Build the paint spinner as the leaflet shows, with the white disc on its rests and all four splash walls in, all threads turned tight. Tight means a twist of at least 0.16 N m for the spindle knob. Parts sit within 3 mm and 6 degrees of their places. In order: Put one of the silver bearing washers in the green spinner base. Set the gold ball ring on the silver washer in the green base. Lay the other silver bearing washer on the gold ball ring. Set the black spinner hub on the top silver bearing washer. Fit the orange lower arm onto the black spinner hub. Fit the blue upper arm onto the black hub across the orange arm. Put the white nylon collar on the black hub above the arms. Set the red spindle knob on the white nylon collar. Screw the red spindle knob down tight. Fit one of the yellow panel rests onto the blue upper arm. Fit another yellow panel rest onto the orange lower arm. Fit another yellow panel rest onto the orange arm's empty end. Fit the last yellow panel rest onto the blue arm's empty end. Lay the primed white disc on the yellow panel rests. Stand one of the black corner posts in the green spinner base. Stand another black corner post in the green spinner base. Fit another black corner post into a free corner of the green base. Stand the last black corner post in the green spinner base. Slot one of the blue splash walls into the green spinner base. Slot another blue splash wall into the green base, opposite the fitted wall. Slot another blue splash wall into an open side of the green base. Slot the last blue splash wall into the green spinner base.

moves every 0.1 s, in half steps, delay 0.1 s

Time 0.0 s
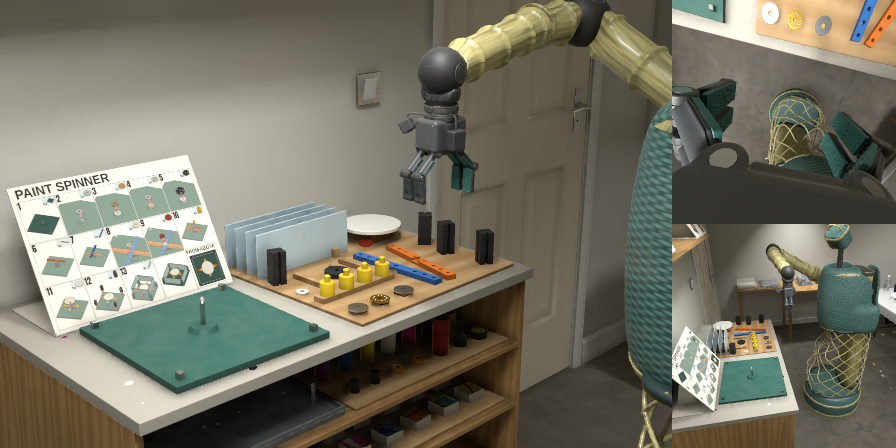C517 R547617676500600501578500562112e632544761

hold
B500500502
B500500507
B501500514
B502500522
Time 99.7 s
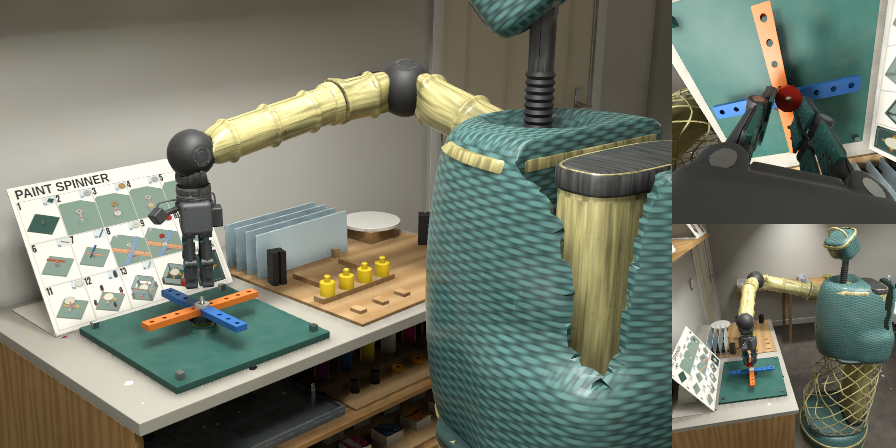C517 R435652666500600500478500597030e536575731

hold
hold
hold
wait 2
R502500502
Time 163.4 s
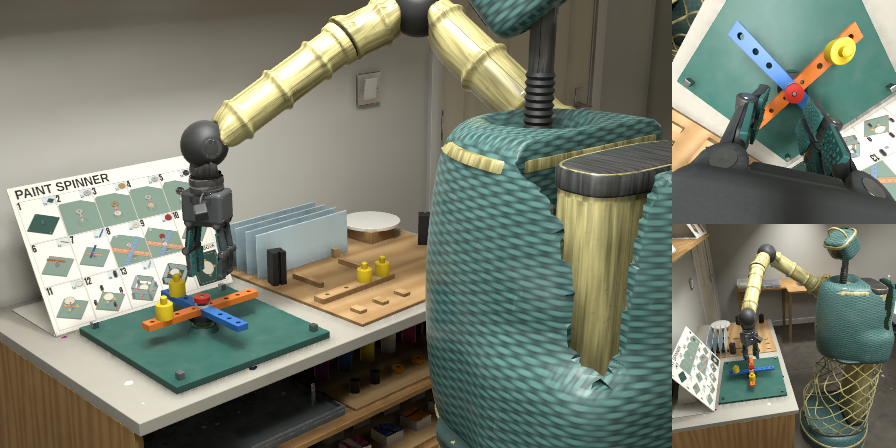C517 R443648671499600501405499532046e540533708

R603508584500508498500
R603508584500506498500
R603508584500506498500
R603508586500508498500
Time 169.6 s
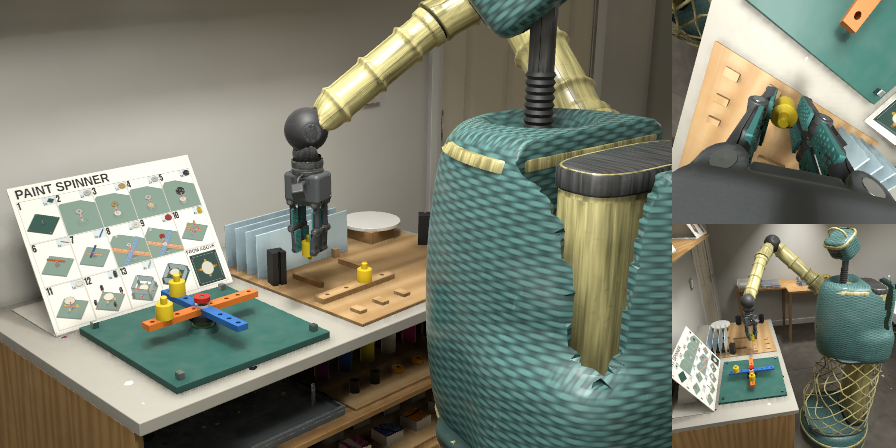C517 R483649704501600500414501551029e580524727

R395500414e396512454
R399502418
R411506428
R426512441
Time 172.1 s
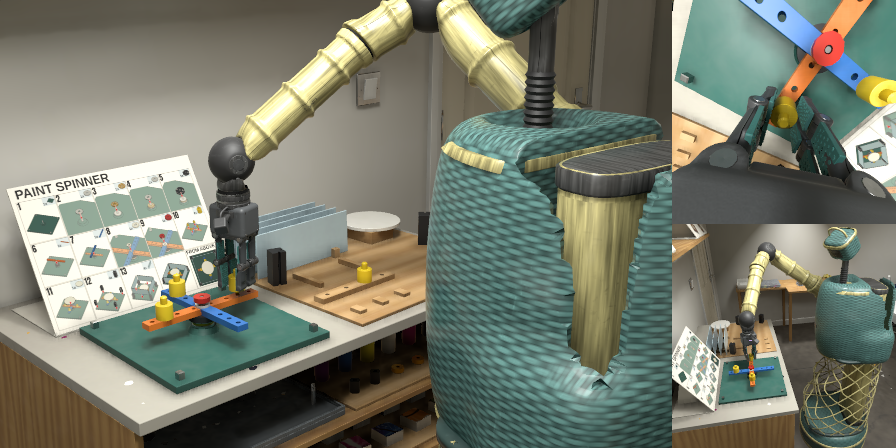C517 R452658681500600502414499551029e546532712

R500512500
R500512500
hold
hold
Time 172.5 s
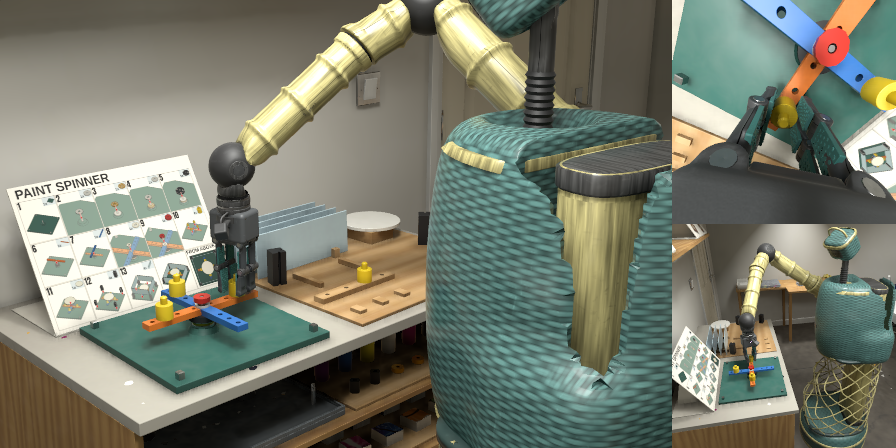C517 R452660681499600502414499551029e545533712

hold
R500500498500500500517
hold
hold
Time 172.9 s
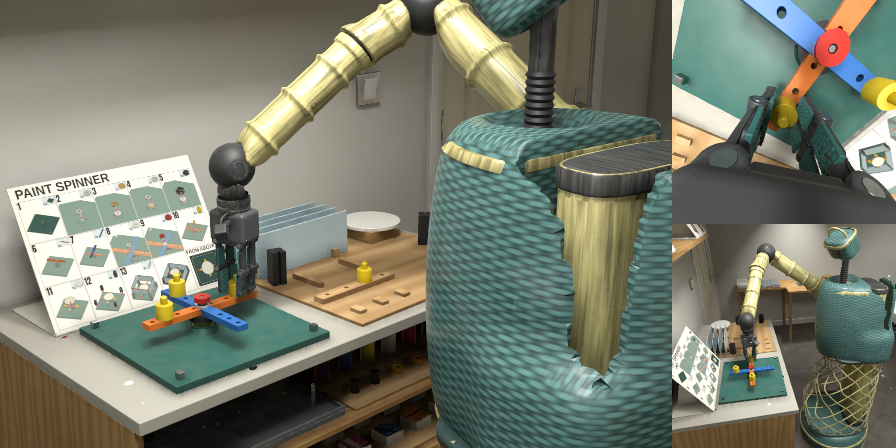C517 R451660681499600502414498551032e545533712

hold
hold
hold
R500486500
R500468500
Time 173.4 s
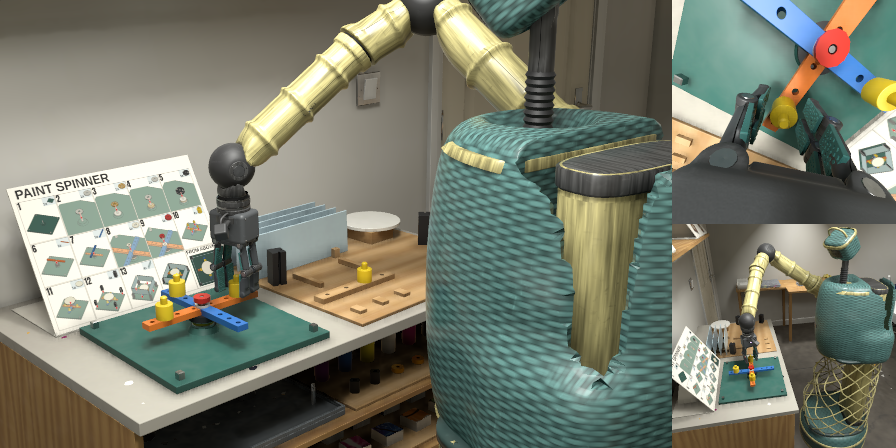C517 R451660681500600502414499551046e544533712

R500454500
R504450501
R520458516500496500500
R542470531500492500500
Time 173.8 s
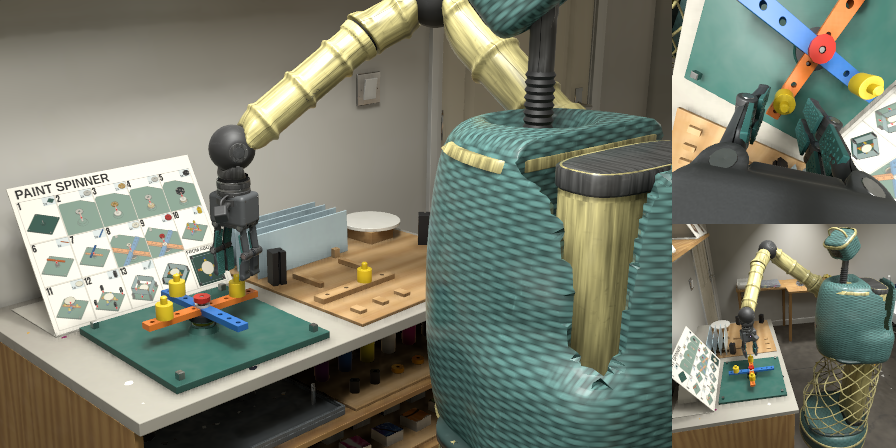C517 R452651681499600502414498551046e548529712

R564486549500486500500
R582496562500482498500
R591504569498480498500
R593508571498478498500
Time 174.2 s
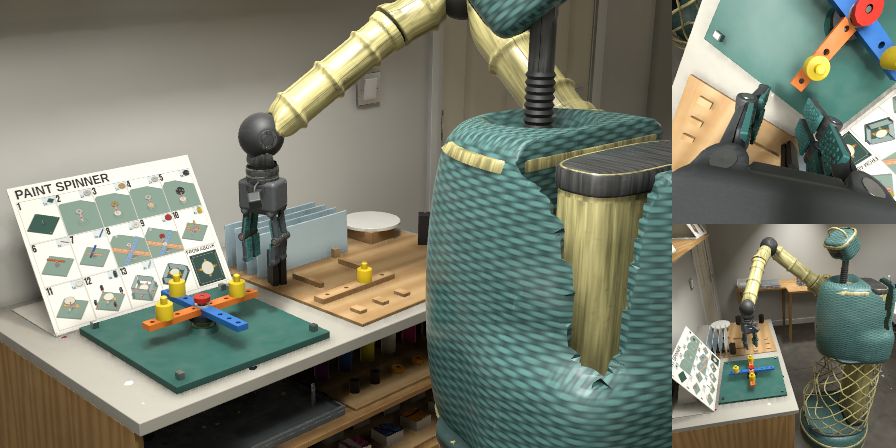C517 R467648693499600502409499541046e562526719

R594512573500476498500
R593514571500476500500
R593514571500478500500
R596514573500478498500
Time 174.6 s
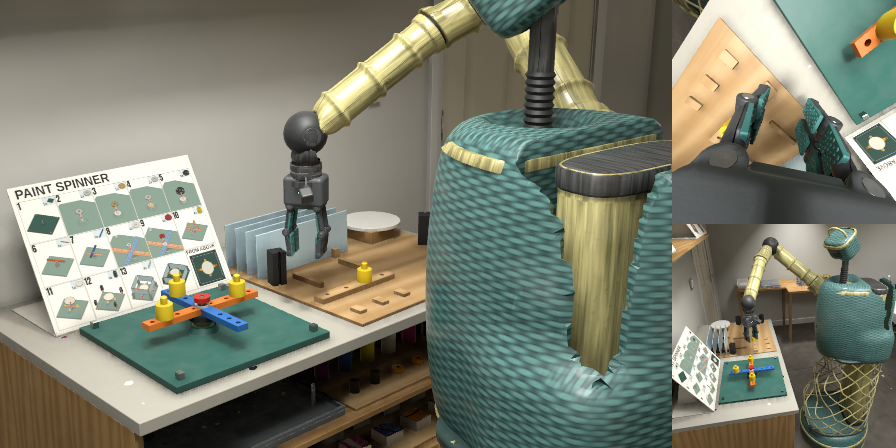C517 R487651708499600501403499524046e584528731

R593516571500478498500
R589520566500478498500
R576522557500482498500
R558524545500486498500
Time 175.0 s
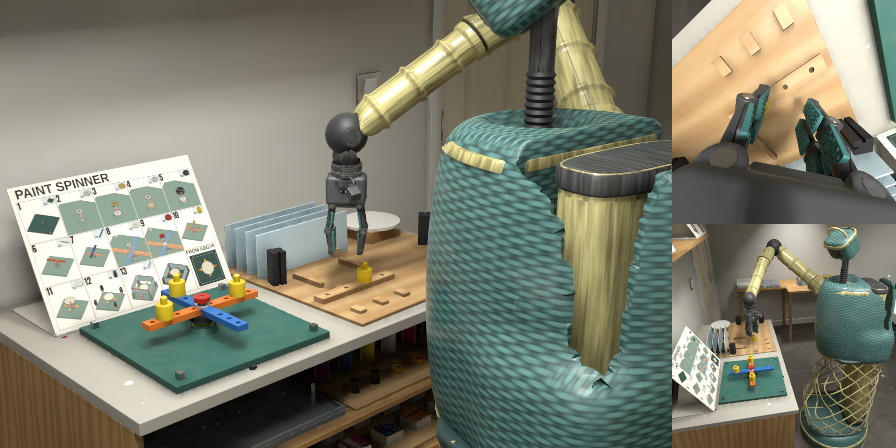C517 R507655723499600500400499508046e606533740

R536524530500490498500
R522520515502494498500
R509512505502496500500
R502504500
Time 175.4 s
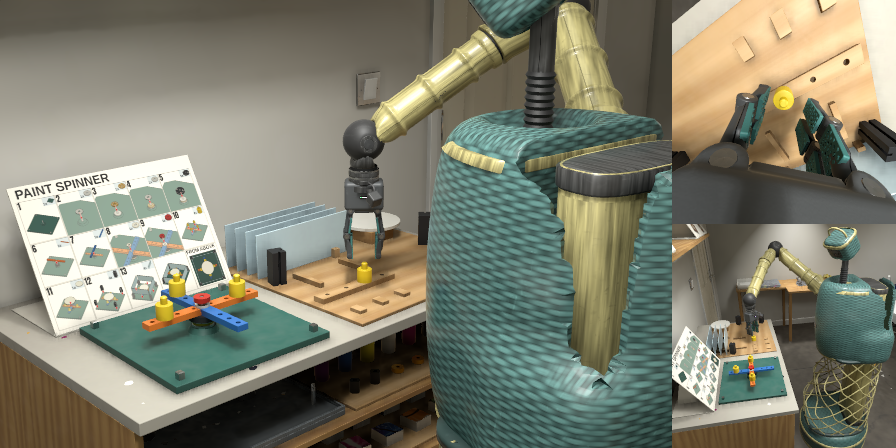C517 R515659729500600500400500502046e615538743

hold
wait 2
R498498498
Re500506504
hold
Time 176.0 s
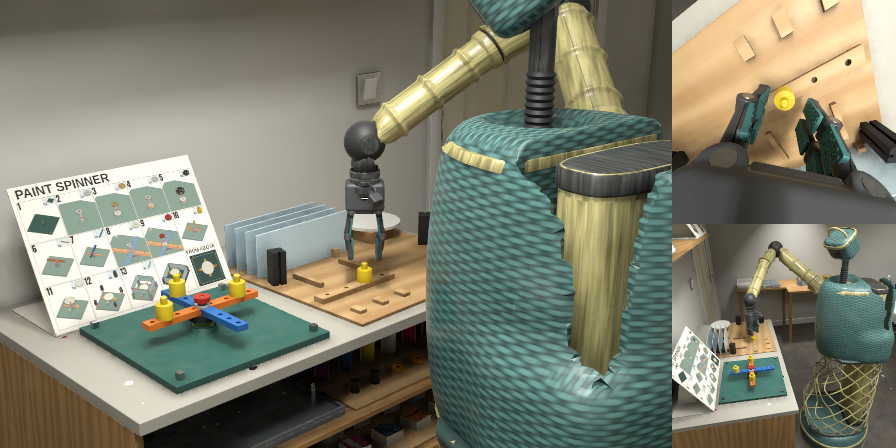C517 R515660729500600500400500501046e616538743

hold
hold
R500512498
R500522498
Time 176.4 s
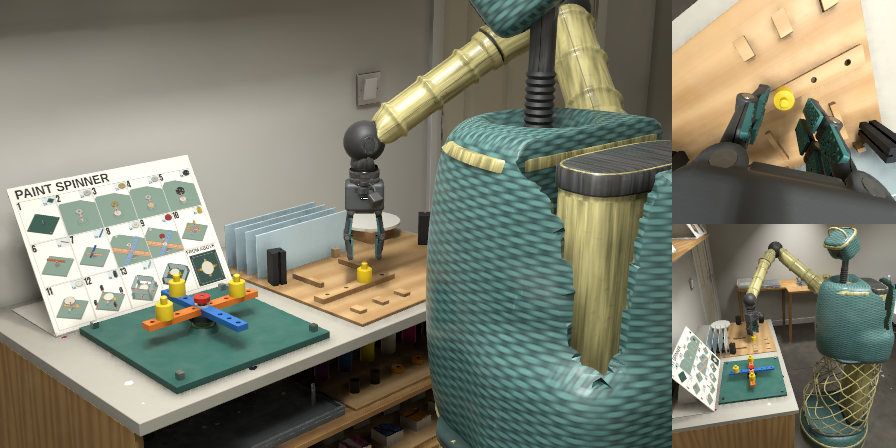C517 R515659729500600500400500501046e616539744

R500530500
R500532500
R500532498
R500530498
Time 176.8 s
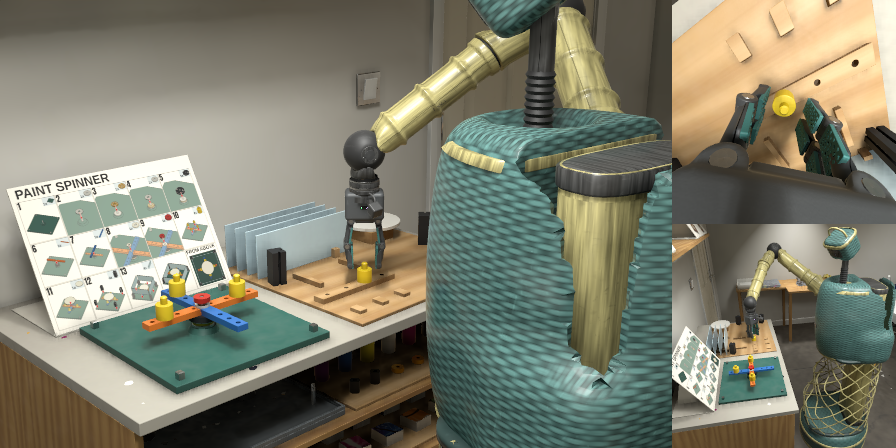C517 R515665729500600500400500501046e613541745

R500524500
R500516500
R500508500
hold
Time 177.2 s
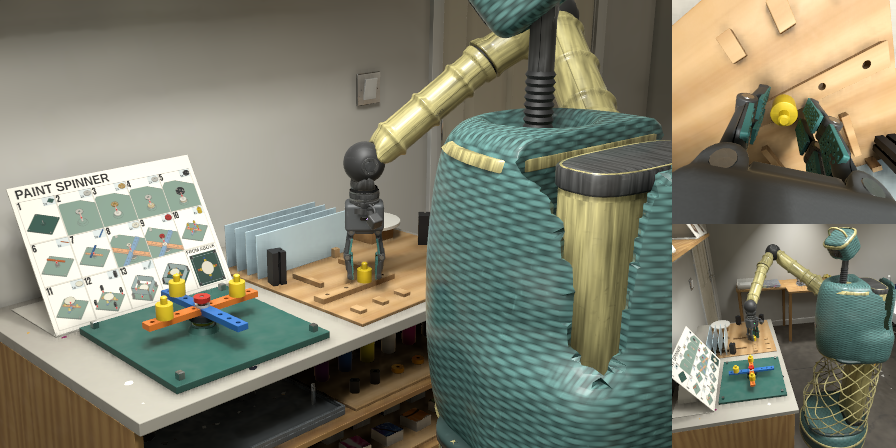C517 R515671729500600500400500501046e611543746

hold
R500500498500500500477
hold
hold
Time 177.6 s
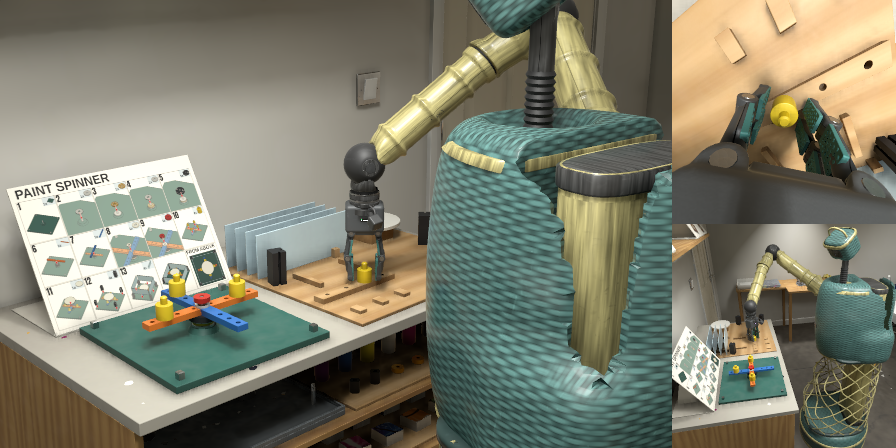C517 R515671729500600500400500501040e611543747

hold
hold
hold
R500480500500500500490
R498462496
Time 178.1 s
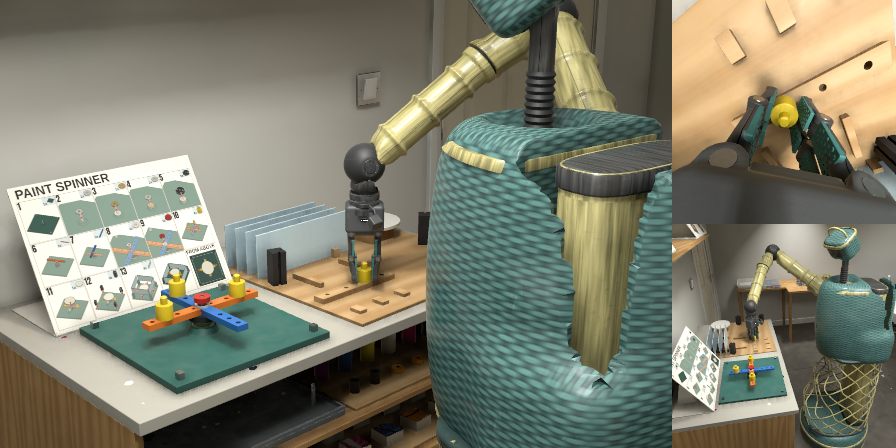C517 R515671729500600500400500501029e611543747

R485454480
R469460461
R448466436
R431470414
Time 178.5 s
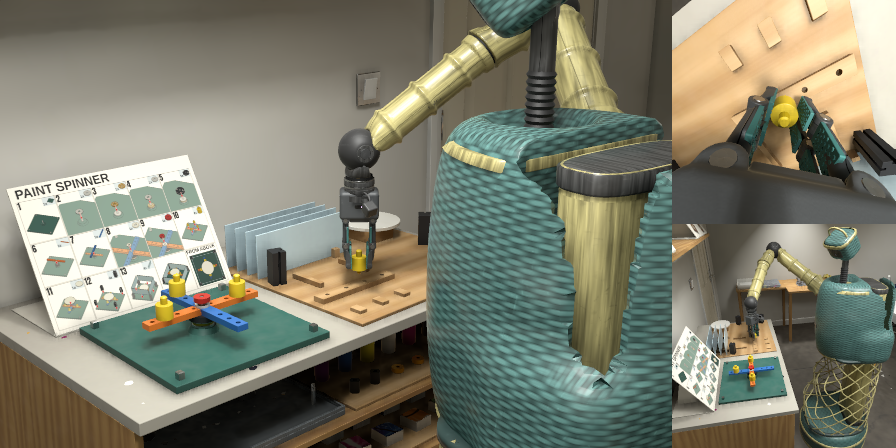C517 R510662723500600500400500501029e610539744

R423474401
R419478395
R419482395
R417482395
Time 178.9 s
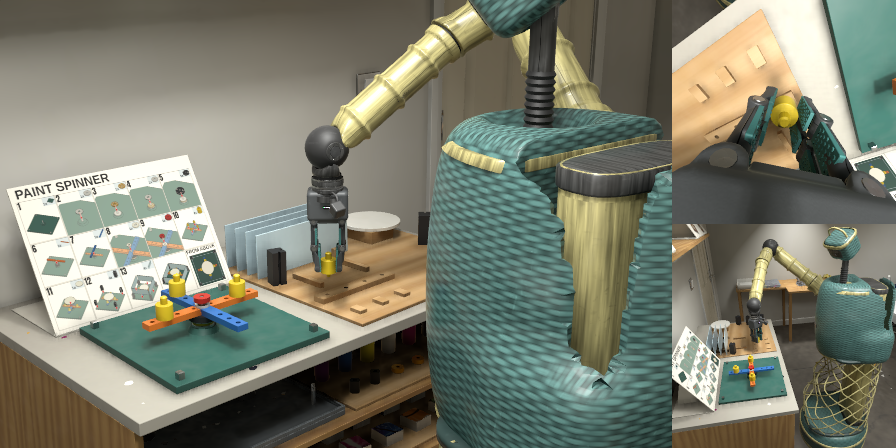C517 R494657702500600501400500501029e590532736

R416482393498500500500e402494456
R416482393e403498451
R417482395e405498445
R416482393e408498441
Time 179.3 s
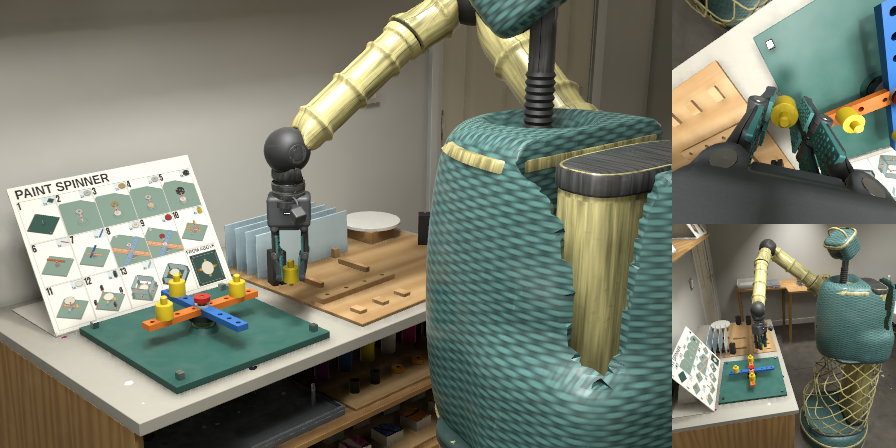C517 R476653679501600500400501501029e568530725

R418484393
R419488397
R426494408
R440502425
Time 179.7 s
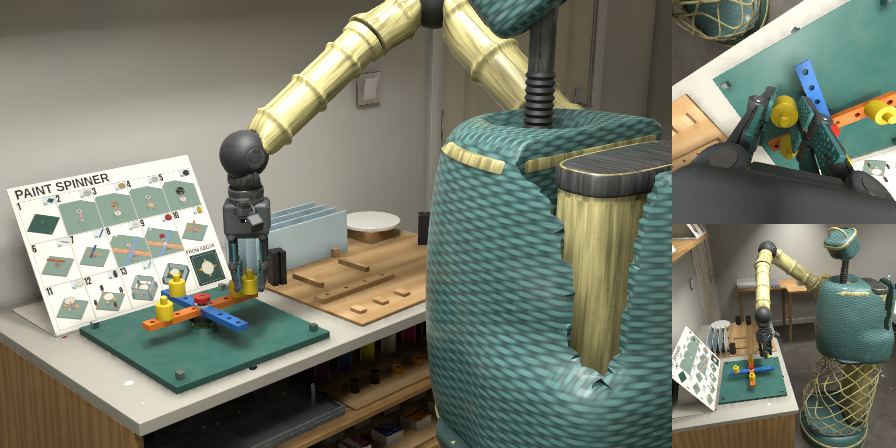C517 R458650656501600500400501501029e548530712

R459510449
R476516471
R489512489
hold
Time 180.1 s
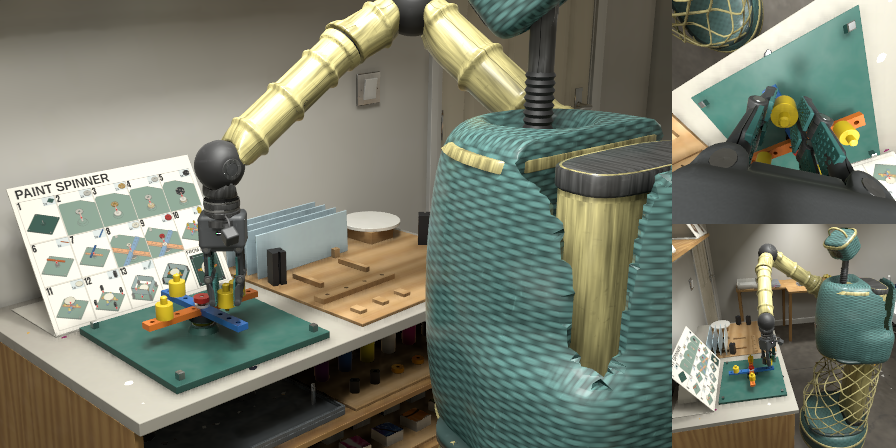C517 R450653646500600500400500501029e537532703

hold
hold
hold
hold
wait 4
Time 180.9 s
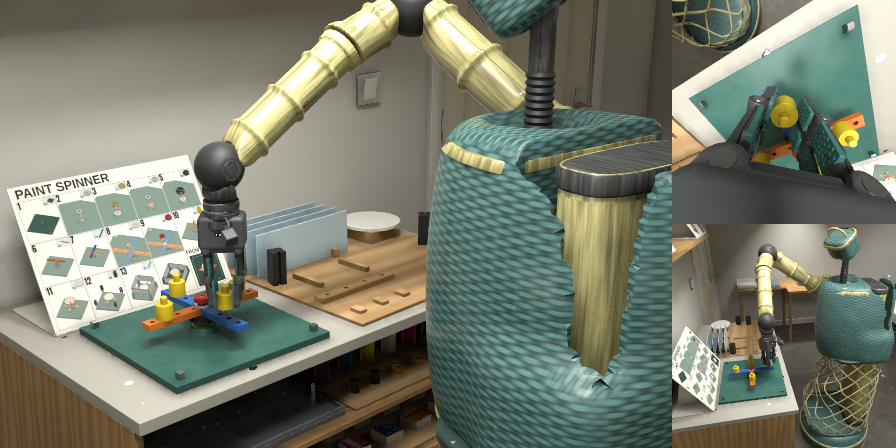C517 R450653647500600500400500501029e536533703

hold
R502504514
R501510528
R502514530
R503518522
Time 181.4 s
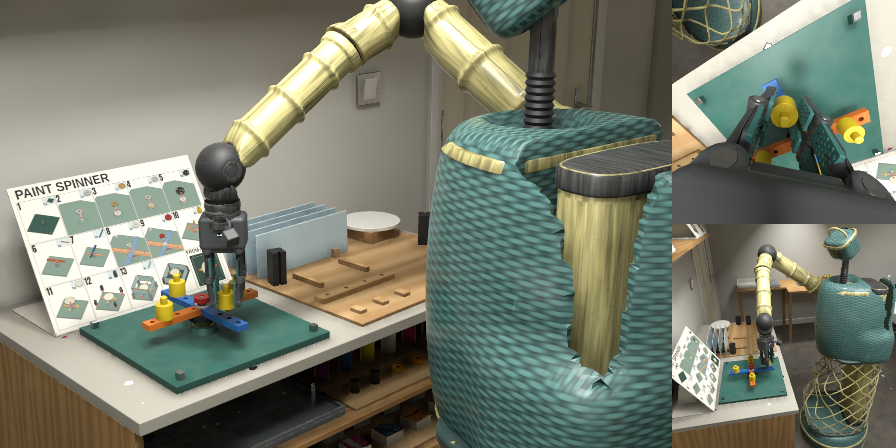C517 R450654650500600500400500501029e537533705

R501516508
R500514500
R500514498
R500514500
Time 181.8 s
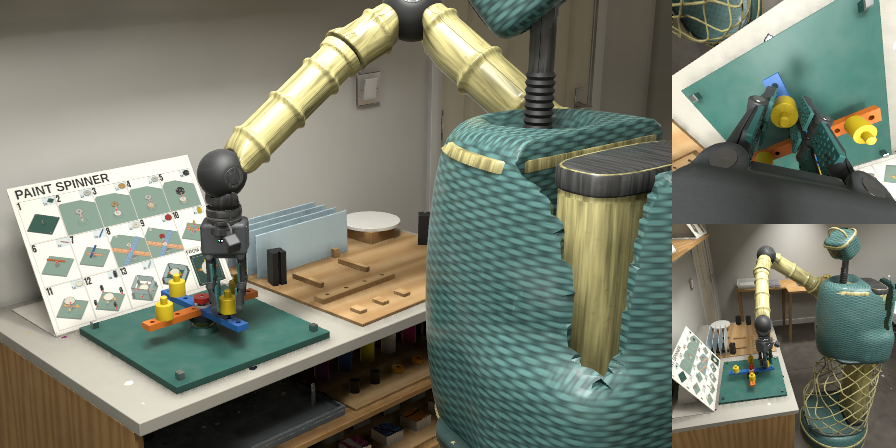C517 R450658652500600500400500501029e537535706

R500512500
R500510500
R500506500
hold
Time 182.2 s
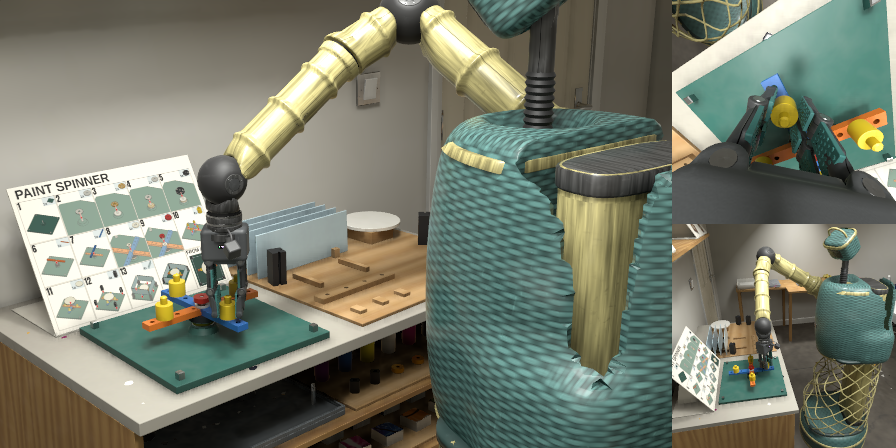C517 R450660652500600500400500501029e536536706

hold
R502500500500500498517
hold
R500500500
hold
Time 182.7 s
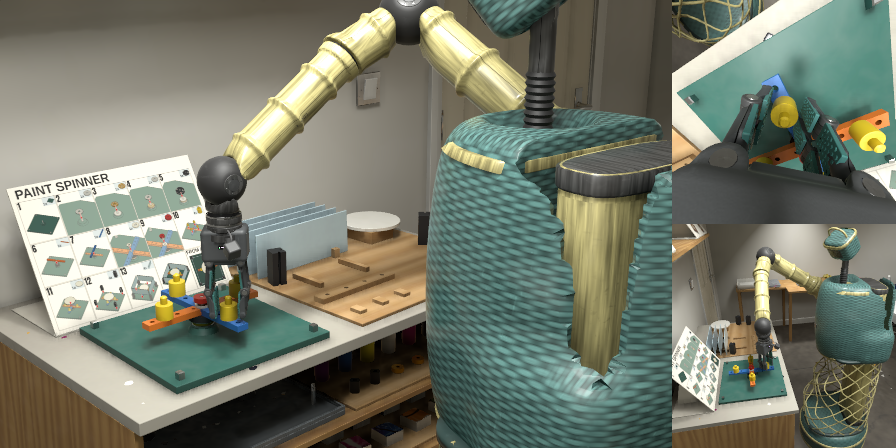C517 R451660652501600500400501501045e535537706

hold
hold
R500484500
R500468500
R500454500
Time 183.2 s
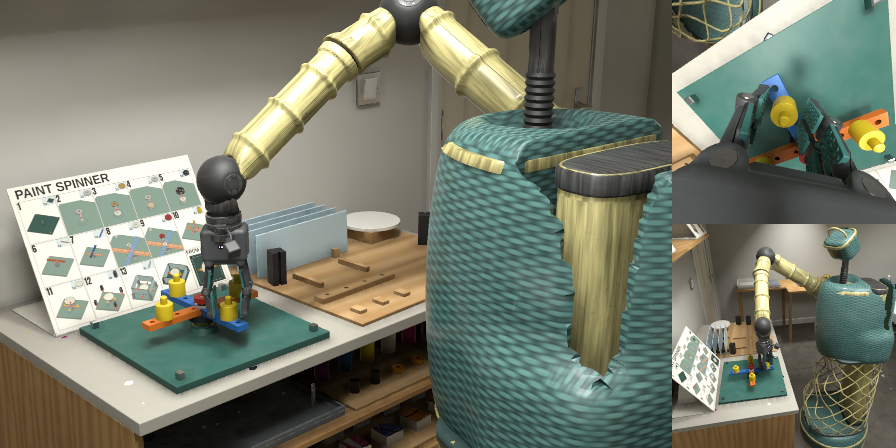C517 R451659652501600500400501501046e536536706

R502452504502498502494
R515456524508490503500
R530466549516480502500
R548480579530464500500
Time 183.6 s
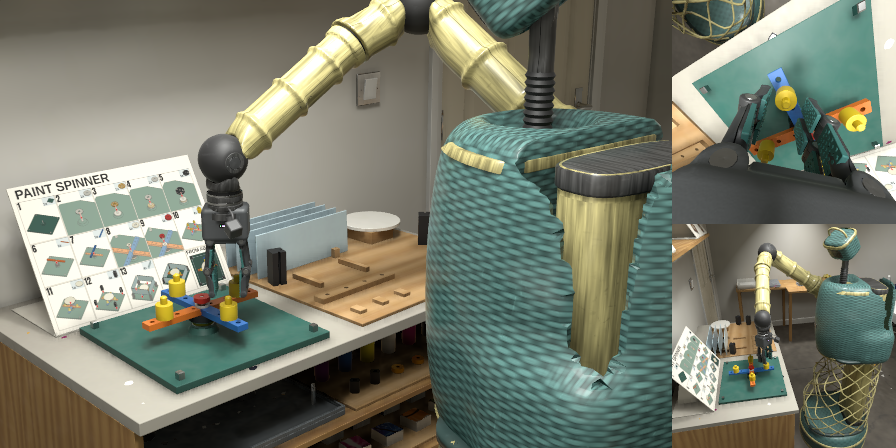C517 R452650654499600502400499498040e541531706

R563494599540450497500
R568500609545444492500
R568504613547444490500
R568506615545446486500
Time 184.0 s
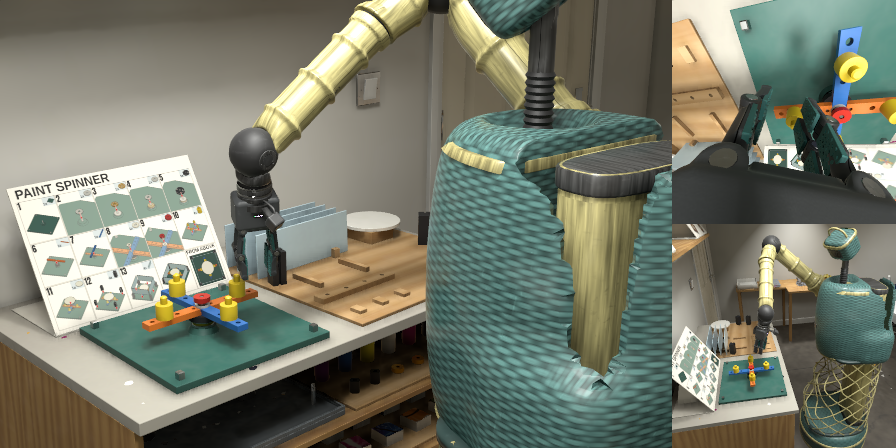C517 R464647674496596528406506466040e551521705

R570508614542448485500
R570508614540450483500
R570506612538452483500
R570506612536456481500
